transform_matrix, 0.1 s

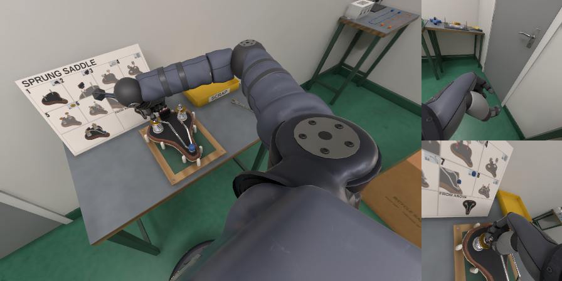R 565 -280 929, 0 1 -100, 60 -80 0, 0, tips 5 39 124, 24 53 125, 7 44 71, -10 40 63, -22 41 57. L 535 303 931, 68 -31 -67, -41 -91 0, 19, tips 15 -23 125, 15 -70 125, 7 -44 74, -10 -41 66, -21 -39 60. Base. Head -50 53. Camera 97 -56 1418, 38 -46 -80, -77 -64 0
right matrix: 0.801 0.599 0.003 0.565 0.599 -0.801 0.006 -0.280 0.006 -0.003 -1.000 0.929; gripper: 0.000; thumb: 0.005 0.039 0.124; index: 0.024 0.053 0.125; middle: 0.007 0.044 0.071; ring: -0.010 0.040 0.063; little: -0.022 0.041 0.057
left matrix: 0.607 -0.414 0.678 0.535 -0.276 -0.910 -0.309 0.303 0.745 0.001 -0.667 0.931; gripper: 0.019; thumb: 0.015 -0.023 0.125; index: 0.015 -0.070 0.125; middle: 0.007 -0.044 0.074; ring: -0.010 -0.041 0.066; little: -0.021 -0.039 0.060
base: 0.000 0.000 0.000
head: -0.873 0.934

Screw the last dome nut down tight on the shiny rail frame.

right matrix: 0.801 0.598 0.003 0.565 0.598 -0.801 0.006 -0.281 0.006 -0.003 -1.000 0.929; thumb: 0.015 0.045 0.123; index: 0.022 0.047 0.123
left thumb: 0.015 -0.024 0.125; index: 0.014 -0.070 0.125
head: -0.871 0.934
